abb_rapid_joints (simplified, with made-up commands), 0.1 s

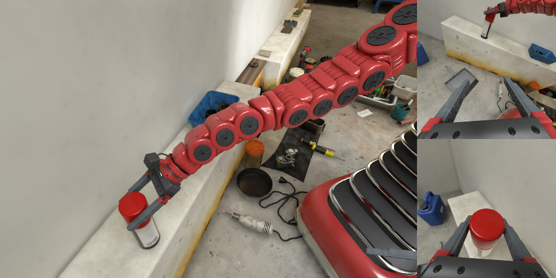R joints -1 18 1 7 24 -9 153, 872 -142 168, 82 15 -55, 18 -98 0, 64. L joints 43 -4 31 35 -79 22 -24, 439 157 181, 57 -57 -59, -44 -82 37, 80. Torso joints 395. Camera 773 178 677, -22 -68 -70, -95 32 -1
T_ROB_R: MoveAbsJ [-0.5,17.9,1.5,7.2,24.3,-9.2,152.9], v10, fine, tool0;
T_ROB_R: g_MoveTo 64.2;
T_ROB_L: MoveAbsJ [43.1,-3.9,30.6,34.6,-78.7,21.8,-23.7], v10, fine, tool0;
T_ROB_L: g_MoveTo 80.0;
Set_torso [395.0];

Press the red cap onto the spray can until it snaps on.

T_ROB_R: MoveAbsJ [-1.8,17.6,2.3,8.0,23.3,-10.2,155.2], v60, fine, tool0;
T_ROB_R: g_MoveTo 52.9;
T_ROB_L: MoveAbsJ [43.6,-4.0,30.6,34.7,-78.6,21.8,-23.9], v20, fine, tool0;
